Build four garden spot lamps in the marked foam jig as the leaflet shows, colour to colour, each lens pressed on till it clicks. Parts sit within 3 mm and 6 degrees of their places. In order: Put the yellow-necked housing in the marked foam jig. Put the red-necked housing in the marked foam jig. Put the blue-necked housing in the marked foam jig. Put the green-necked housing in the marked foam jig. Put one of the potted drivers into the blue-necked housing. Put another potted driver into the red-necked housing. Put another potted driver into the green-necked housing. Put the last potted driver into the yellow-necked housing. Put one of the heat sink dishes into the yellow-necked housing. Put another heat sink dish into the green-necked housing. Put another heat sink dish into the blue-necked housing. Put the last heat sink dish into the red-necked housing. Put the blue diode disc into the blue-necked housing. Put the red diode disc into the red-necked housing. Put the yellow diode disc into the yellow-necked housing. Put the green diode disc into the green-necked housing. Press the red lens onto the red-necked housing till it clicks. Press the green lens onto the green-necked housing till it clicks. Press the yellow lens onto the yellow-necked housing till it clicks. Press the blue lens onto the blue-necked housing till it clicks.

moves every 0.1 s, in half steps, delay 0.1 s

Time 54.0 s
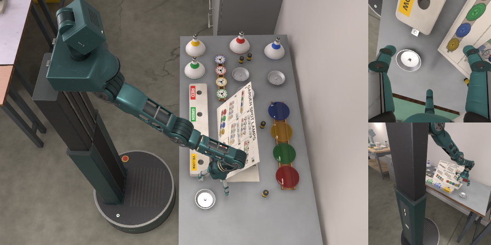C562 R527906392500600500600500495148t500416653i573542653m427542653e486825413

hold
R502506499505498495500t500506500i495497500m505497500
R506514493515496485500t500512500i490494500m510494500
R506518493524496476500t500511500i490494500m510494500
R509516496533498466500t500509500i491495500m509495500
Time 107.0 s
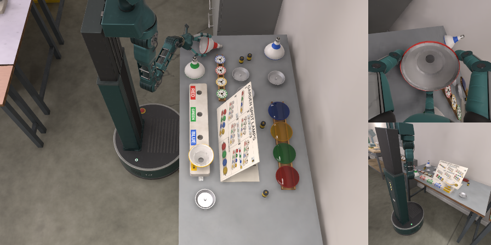C562 R519923607591539514532454417113t500434653i555532653m445532653e443902526

Ri478487499m522487499
R500492500
R500480500
R499482502
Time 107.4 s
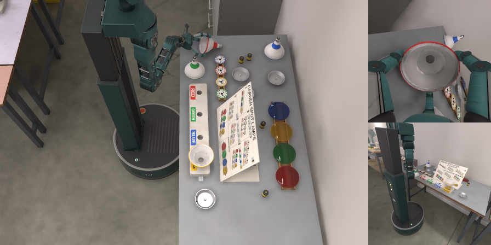C562 R519922607591539514533454417110t500435653i554531653m446531653e443902526

hold
R500498500
hold
hold
R500496500
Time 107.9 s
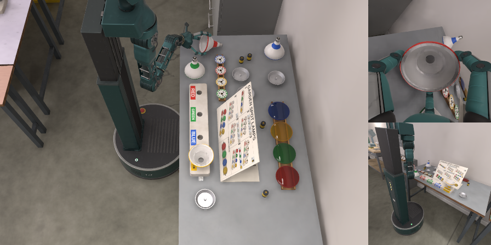C562 R519920607591539514533454417110t500435653i554531653m446531653e443902526

R500486500e500486500
R500472500e500470500
R500460500e500460500
R500450500e500458500
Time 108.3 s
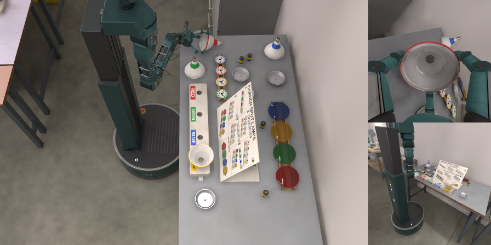C562 R519916607591539514532454417110t500435653i554531653m446531653e443899526

R500446500e501458502
R500454500e500460500
R501460498e500460500
R501462498e500460500
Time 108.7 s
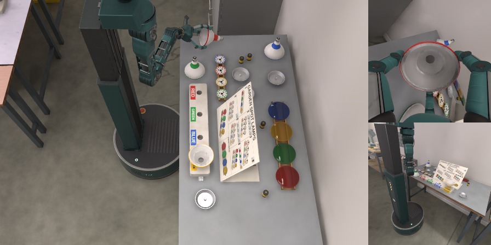C562 R519905607591539514533454417110t500435653i554531653m446531653e444890527

R500460500e500460500
R500460500i480487500m521487500e500460500
R500460500i480487500m521487500e500460500
R500460500i480487499m521486499e500460500
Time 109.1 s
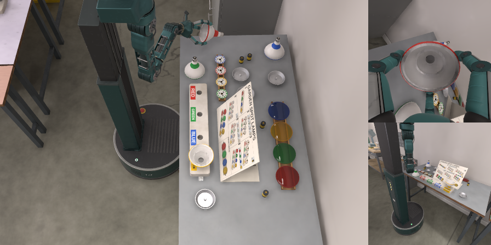C562 R519896607591539514533454417110t500435653i554531653m446531653e444881527

R500462500i480487499m521486499e500460500
R500462500i480487499m521486499e500460500
R498462499i480487499m521486499e500460500
R498466499i480487499m521486499e499460498
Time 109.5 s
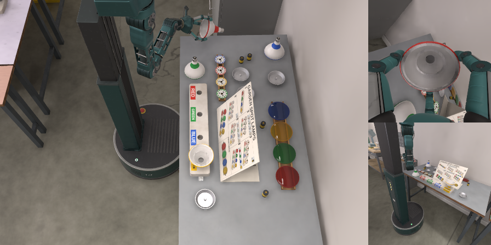C562 R519888607591539514532454417110t500435653i554531653m446531653e444872527

R500478500i480487499m521486499e499466498
Ri481487499m521486499
Ri481487500m521486500
Ri481487500m521486500
